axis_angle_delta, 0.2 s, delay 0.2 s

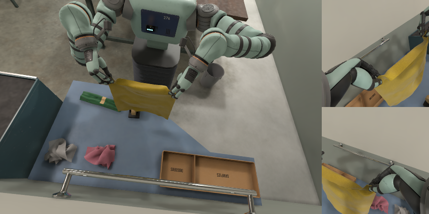R 518 -130 438, 8 53 -84, 100 -1 9, 0, tips 13 36 105, 18 43 106, 4 42 106. L 517 93 425, 1 -35 -94, -98 18 -8, 0, tips 13 -35 103, 18 -47 105, 3 -47 104. Base. Camera 810 32 875, -44 5 -90, -11 99 11

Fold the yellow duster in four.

right position: 0.0 0.0 -0.3; thumb: 0.1 1.6 -0.6; index: -0.1 -1.1 -0.4; middle: 0.0 -0.7 -0.3
left position: 0.0 0.0 -0.3; thumb: 0.1 -0.9 -0.4; index: -0.1 0.8 -0.3; middle: 0.0 0.2 -0.1
